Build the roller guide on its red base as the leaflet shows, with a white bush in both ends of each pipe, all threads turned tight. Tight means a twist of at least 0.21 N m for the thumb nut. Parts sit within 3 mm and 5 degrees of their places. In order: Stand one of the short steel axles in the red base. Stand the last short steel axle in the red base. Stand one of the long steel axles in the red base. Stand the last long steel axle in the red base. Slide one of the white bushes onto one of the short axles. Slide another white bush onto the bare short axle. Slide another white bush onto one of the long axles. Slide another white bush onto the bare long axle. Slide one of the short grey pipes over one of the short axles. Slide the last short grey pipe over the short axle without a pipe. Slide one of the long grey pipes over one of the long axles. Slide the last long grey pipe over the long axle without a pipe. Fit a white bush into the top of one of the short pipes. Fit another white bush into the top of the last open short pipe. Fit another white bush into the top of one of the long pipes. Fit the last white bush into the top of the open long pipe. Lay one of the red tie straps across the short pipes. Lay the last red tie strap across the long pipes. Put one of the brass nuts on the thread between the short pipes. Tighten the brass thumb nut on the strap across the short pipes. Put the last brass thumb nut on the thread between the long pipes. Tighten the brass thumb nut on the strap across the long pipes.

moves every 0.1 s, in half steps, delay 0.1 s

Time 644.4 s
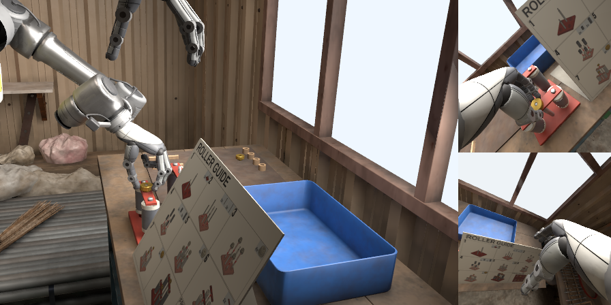C519 R472525430500600500600500492104t509490633i525612635m507613635r489613631e388513381 L456612505500600498400500494025t515471634i525430635m507430635r489457571e425585591

L498498502500524500500t501487497i499505499r500500497
L500498502500568500500t501488497r500500497e516462571
L500498502500600500500t501489497r500500497
L498498504500612500500t500488497r500500497
L498498504498612500500t500488497r500499497e519424585
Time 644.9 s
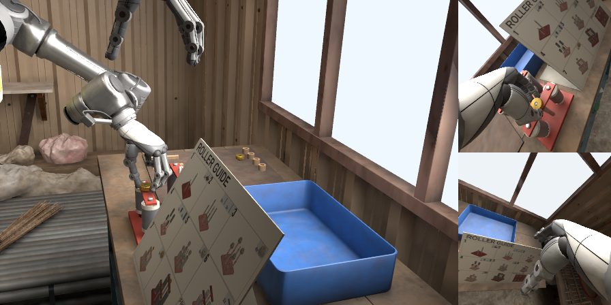C519 R472525430500600500600500492104t509490633i525612635m507613635r489613631e388512381 L455612505499600500407499536023t515470634i525431635m507431634r489457566e427578603

L500498502498612502500t500489497r500499497
L498498502498610502500t500490497r500499497
L498498504496606502500t500490497
L500498504496602502500t500490497r500499498
L502498504498598502500t500490498e530436455
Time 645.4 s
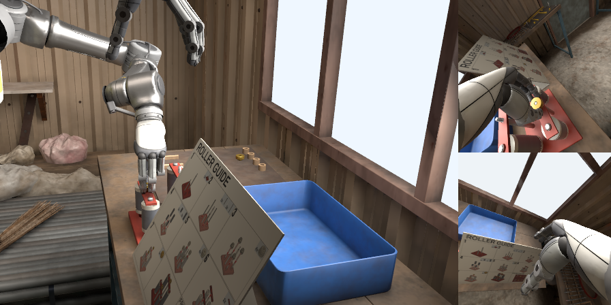C519 R472525430500600500600500492104t509490633i525612635m507613635r489613631e388513381 L455612505499600502483498599023t515469633i525430635m507430634r489455562e435554616

L500496502500598502500t500491498i499507498r499498499
L498496502500602502500t499491498
L498498502498608502500t499492498
L498496502498612502500t499492498
L496496502500606502500t499494499i500506499m500504499
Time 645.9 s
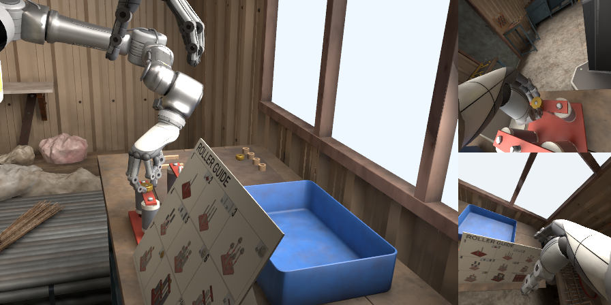C519 R472525430500600500600500492104t509490633i525612635m507613635r489613631e388512381 L456612505500600501570499571023t516468633i525429635m507430634r488453560e441546599

L496496502502566500500t500498500i500502500m500501500
L496496502502514500500t500500499i500499500m500499500e502494476
L498498504502456500500t500500499
L498498504500412500500i500498500m500499500e495498581
L498498504500392500500t500501500m500499500
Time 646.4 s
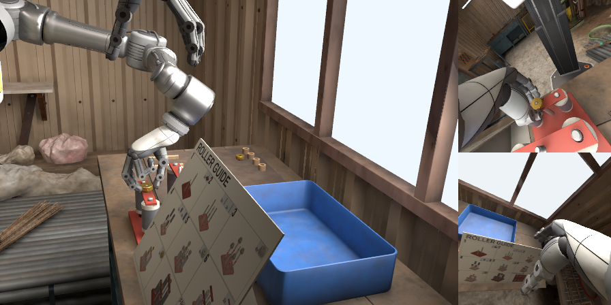C519 R472525430500600500600500492104t509490633i525612635m507613635r489613631e388512381 L456612505500600502591499543026t515470633i526428636m507428635r488453560e442546589

L498498504500390500500
L498498502498396498500t500501500m500500499
L496498500496402498500i499500499e481504566
L494498501496404500500e468566553
L494498501498400500500e457612538
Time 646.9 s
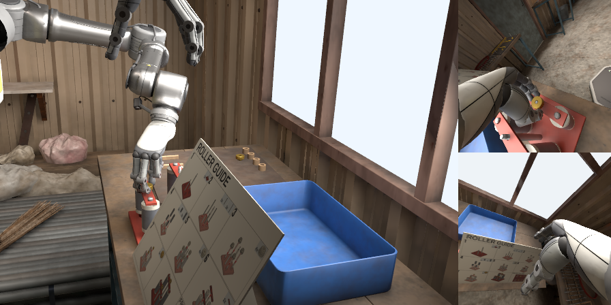C519 R472525430500600500600500492104t509490633i525612635m507613635r489613631e388512381 L456612506499600502517498599028t515471633i526426636m507427634r488453560e438544611

L496498502498394498500t500501501m500500501r500502504
L496498500498390496500r500502505
L498498498498388496500
L498498498498388496500i501500501
L498498500500388498500t500498500i501501500m500502500r501501507
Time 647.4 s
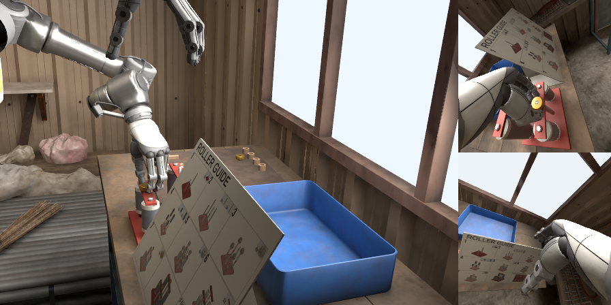C519 R472525430500600500600500492104t509490633i525612635m507613635r489613631e388513381 L456612506498600500427499569029t515472634i525426635m507427635r488455565e429571611

L498498500502388498500t501496500i500504500m500504500e485558391
L496498500502412498500t500501500i500505500m500504500
L496496500502456498500t500501500
Lt500497500i500499500m499500500
Lt501491498i500501499m500502499r500500498
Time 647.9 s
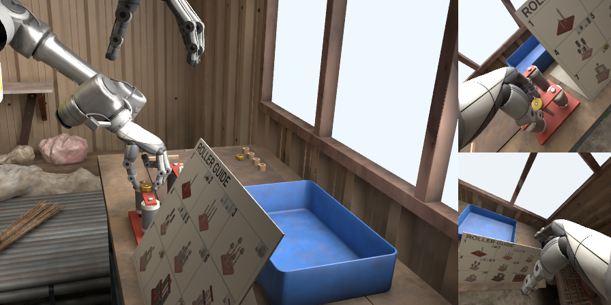C519 R472525430500600500600500492104t509490633i525612635m507613635r489613631e388512381 L456612505499600498400499494027t515473634i526430635m507430635r489456572e424585590

Lt501487497i499503499m500505498r500500497
L498500502500522498500t502481495i499507498m500508497r500500497
L500500500500564500500t502474492i498511497m499511496r500500497e515466565
L500498502500592500500t503471490i498512496m499512495r500500497
L500498502498602500500t503468488i498513496m500513495r500500497
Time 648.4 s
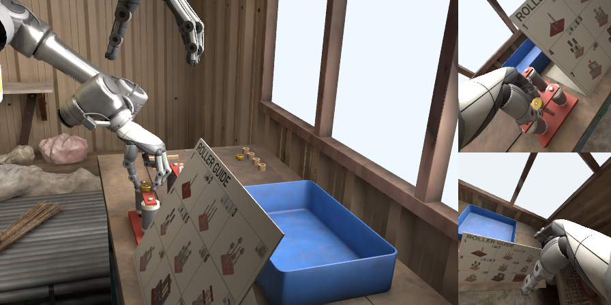C519 R472525430500600500600500492104t509490633i525612635m507613635r489613631e388513381 L455612505499600500401500515022t515470634i525431635m506432634r489456568e426582597

L498498502498604500500t503468488r500500497e517432583
L498498500498604502500t503468487i499515495m500513494r500499497
L496498498498604502500t503469488i498516495r500499497
L496498500496604502500t503470489m499512495r500499497
L496498502498602502500t502472490i498514496
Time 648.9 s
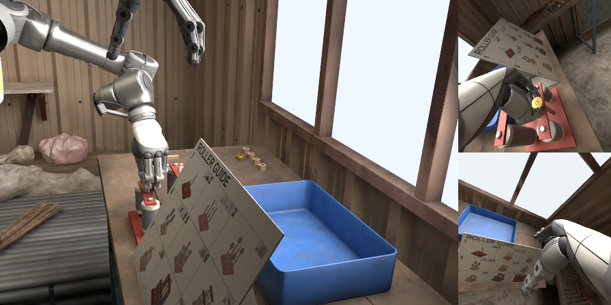C519 R472525430500600500600500492104t509490633i525612635m507613635r489613631e388513381 L456612506499600502456498590020t516468634i526430635m506433634r489455563e432562615

L496498502498598502500t502474491m500510496r500499498e533420467
L494496501498578502500t501486496i499508498m501505498r500499500
L492496501498540502500t500499500i500502500m501500500r500500501
Lt500501500i499500500m500499500
L492498505500498500500m500499500
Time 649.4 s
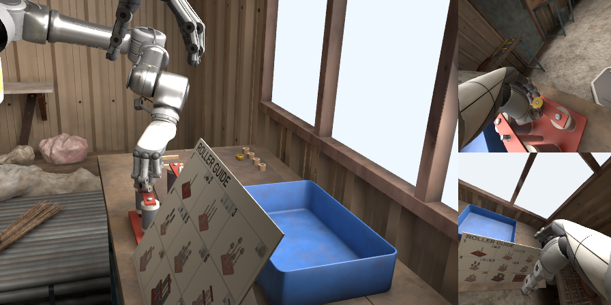C519 R472526430500600500600500492104t509490633i525612635m507613635r489613631e388512381 L456612505499600500527500596022t515469634i525429636m506434634r489454561e438546611

L494496504i500501499
L494490502502496500500i500501499
L496486502t500501499i500499499m500499499
L498490502500500500500i500498500m500499499
Li500499500
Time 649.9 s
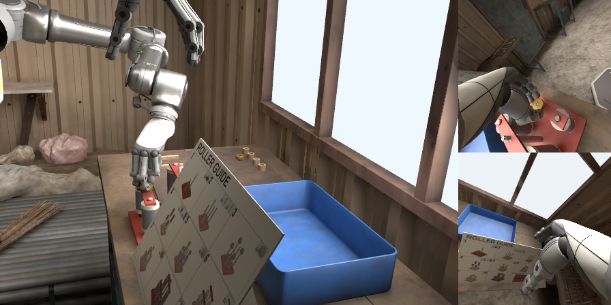C519 R472525430500600500600500492104t509490633i525612635m507613635r489613631e388512381 L456610505499600501525500597025t515471634i525428635m506431634r489455562e438545611

Lt500501500m500498500r500501504
Lt500499501i501501500m501501501r500502509
Lt500497501i501503500m501502501
hold
Lt501495500i500503500m500504500
